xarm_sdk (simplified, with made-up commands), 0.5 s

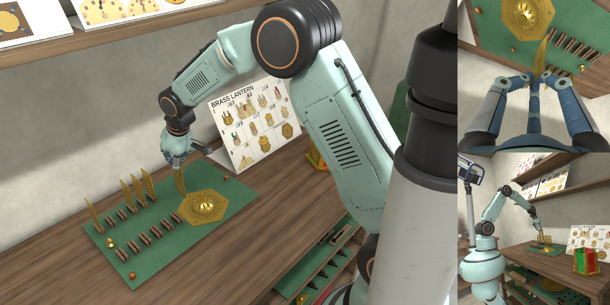R 602 26 1041, 35 -5 -93, 12 99 0, 0, tips 0 -8 146, 6 5 146, -5 5 146. Base. Camera -61 406 1587, 61 -55 -57, -69 -72 -5
arm.set_servo_cartesian([601.9, 26.0, 1040.8, -179.7, 21.0, 173.2])
arm.set_gripper_position(0)
arm.move_thumb(0.0, -7.8, 146.4)
arm.move_index(5.6, 4.7, 146.0)
arm.move_middle(-4.9, 4.6, 146.0)
base.move(0.0, 0.0, 0.0)

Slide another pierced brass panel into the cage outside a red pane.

arm.set_servo_cartesian([566.0, -95.4, 1053.2, -179.2, 20.5, 169.3])
arm.set_gripper_position(129)
arm.move_thumb(0.0, 12.9, 133.4)
arm.move_index(-17.8, -10.4, 126.9)
arm.move_middle(19.0, -11.2, 125.2)
